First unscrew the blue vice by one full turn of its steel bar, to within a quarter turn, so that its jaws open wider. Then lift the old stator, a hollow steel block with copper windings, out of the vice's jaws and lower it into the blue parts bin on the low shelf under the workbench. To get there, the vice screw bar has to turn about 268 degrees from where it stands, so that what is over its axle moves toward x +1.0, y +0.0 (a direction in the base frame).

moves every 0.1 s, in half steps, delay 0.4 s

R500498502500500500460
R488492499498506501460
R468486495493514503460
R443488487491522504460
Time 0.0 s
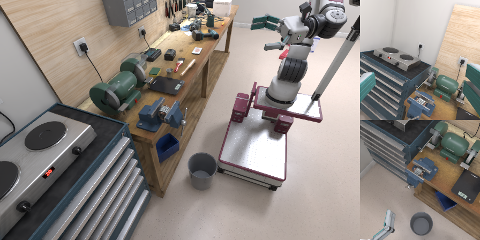C545 R560562410401507491490477597120e653536494

R424496482488528507460
R419522477486528507460
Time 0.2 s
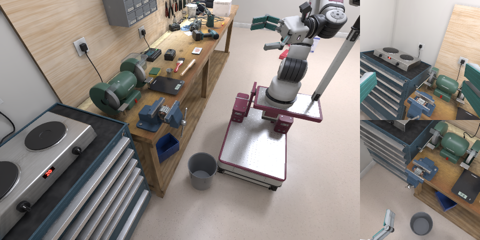C545 R559562410401507492490477597111e653536494

R425552477488522506460
R440576482493518504460
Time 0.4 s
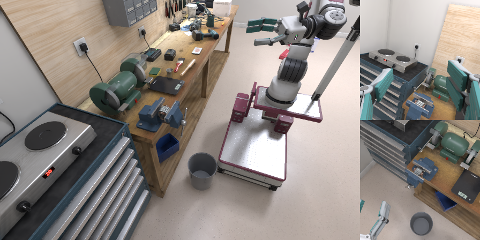C545 R555561409400506498497480598080e651534489

R451590489495514503466
R462594495495510503500
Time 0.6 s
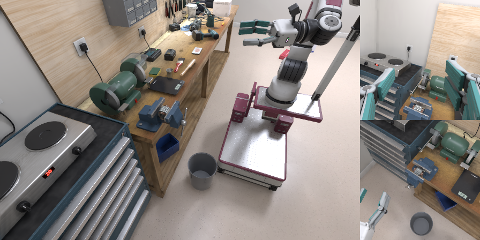C545 R546561406400503509509484598065e646530478

R467600503495510503500
R473600508495510503500
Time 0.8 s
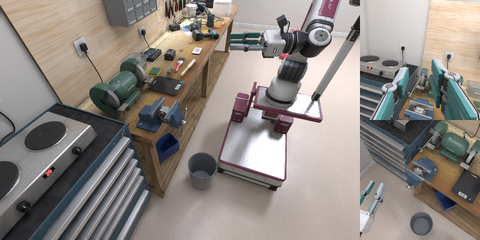C545 R538569404401502517517488598031e639528465

R479602512496508501500
R484602515496508501500
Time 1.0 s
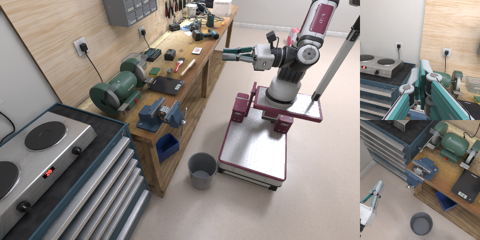C545 R533579403402502522521490597000e632528454

R488604518496508501500
R489602520496506501500
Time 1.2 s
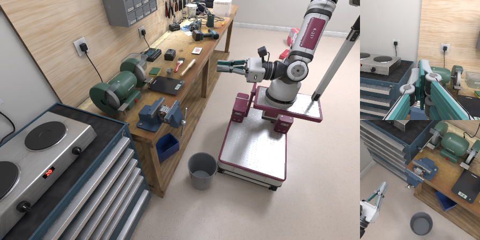C545 R529590403403500526526492596000e626530445

R493600523496506501500
R494602525498508500500
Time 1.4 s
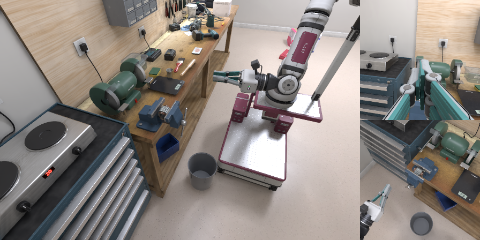C545 R527602405404500528528494596000e619533436

R496604526498508500500
R498602526496508501500
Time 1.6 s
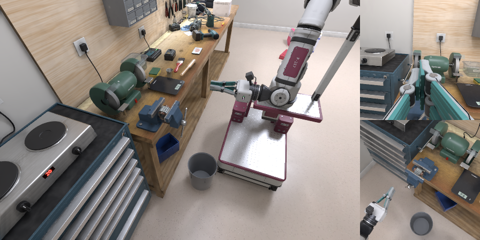C545 R526614406405500531531495595000e613537426

R500598527496506501500
R498586524498506500500e450572451
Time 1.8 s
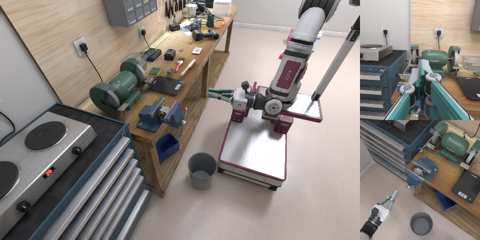C545 R525625409406500533533497594000e607543418

R500564518498504500500e460558468
R501536513
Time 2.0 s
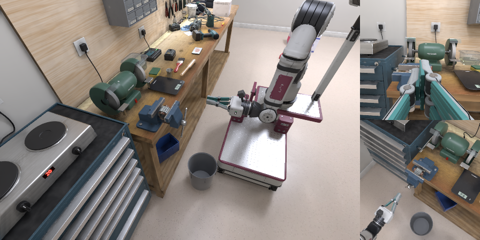C545 R525637411407500536536498593000e600550409

R501514506498502500500
hold
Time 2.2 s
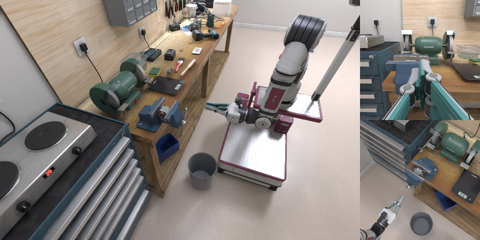C545 R525648414408499538538499592000e594559402

R502496500
hold
